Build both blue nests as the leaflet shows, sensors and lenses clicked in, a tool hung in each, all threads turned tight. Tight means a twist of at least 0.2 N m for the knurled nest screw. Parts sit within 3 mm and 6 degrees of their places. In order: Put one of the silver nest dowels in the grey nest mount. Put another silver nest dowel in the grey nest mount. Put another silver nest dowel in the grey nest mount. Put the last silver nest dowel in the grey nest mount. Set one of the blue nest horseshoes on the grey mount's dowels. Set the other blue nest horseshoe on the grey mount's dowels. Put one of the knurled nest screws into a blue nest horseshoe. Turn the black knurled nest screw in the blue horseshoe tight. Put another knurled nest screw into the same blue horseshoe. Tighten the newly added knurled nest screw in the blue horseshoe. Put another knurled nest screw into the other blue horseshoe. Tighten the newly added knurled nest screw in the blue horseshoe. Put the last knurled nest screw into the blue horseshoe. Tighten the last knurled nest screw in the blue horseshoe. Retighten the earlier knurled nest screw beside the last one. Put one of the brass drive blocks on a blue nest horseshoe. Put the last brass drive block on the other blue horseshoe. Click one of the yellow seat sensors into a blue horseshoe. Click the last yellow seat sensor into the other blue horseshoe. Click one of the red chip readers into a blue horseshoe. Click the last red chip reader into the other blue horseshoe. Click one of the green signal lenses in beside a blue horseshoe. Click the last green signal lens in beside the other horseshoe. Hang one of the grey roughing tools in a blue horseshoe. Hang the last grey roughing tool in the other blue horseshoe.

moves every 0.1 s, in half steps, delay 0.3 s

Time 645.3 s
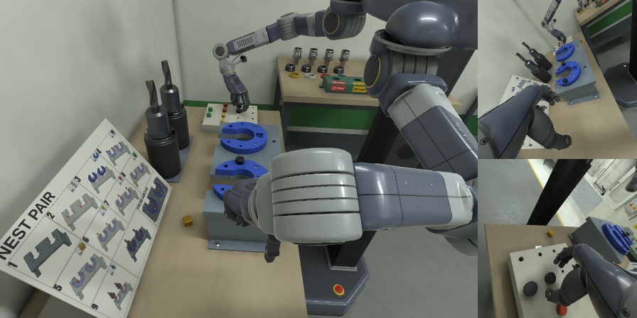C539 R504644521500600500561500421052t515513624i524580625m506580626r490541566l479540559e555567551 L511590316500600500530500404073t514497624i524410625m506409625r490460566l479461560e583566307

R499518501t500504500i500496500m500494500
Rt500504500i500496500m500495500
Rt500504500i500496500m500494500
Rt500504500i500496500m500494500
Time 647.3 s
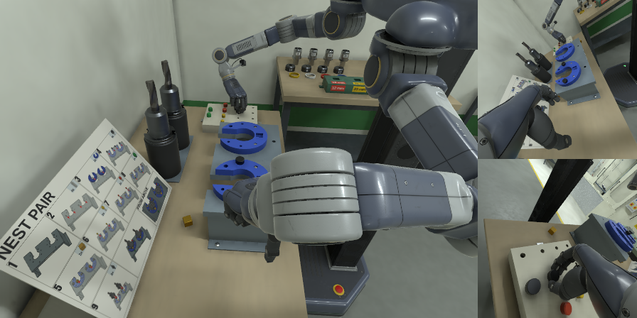C539 R504648521500600500561500421019t515529625i524563626m506561626r490541561l479540555e554569550 L510590316500600500530500404073t514497624i524410625m506409625r490460566l479461560e583566307

R503404489r500501497l500500498e506454514
R502402477t502517495i498492497e506454511
R502406460t502519494i498491497m500491496l500501498e497458506
R502414443t502521493i498490496m500490495r500501499e489462500
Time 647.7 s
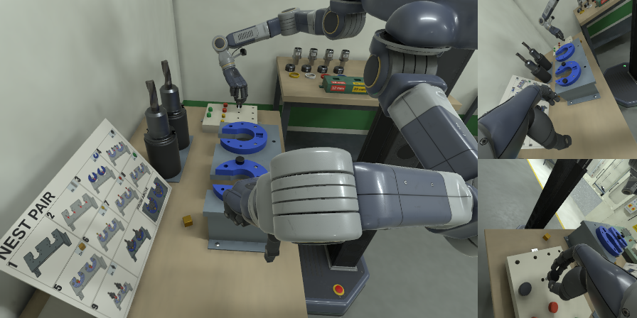C539 R504634520500600500561500420019t515529625i524563626m506561626r490540559l479540553e555563552 L511590316500600500530500404073t514497624i524410625m506409625r490460566l479461560e583566307

R502430426m500490496e484472496
R503446414m499490496r499501499e476484491
R502464402r499501499e467492485
R502480397e457496478
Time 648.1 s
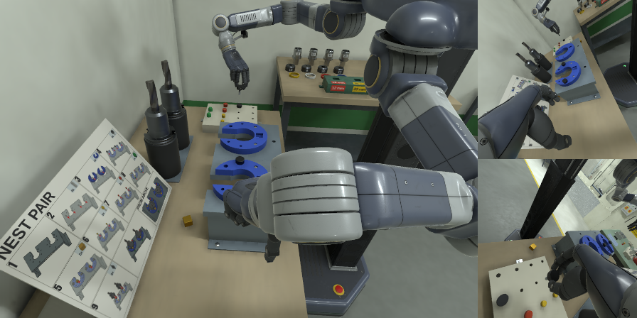C539 R504613507500600500561500421018t515529624i524563625m507561625r490542557l478541551e554552553 L511590316500600500530500404073t514497624i524410625m506409625r490460566l479461560e583566307

R502492397e453498474
R502498397e451504470
R504498395e448506464
R504498395499500501500e446504459
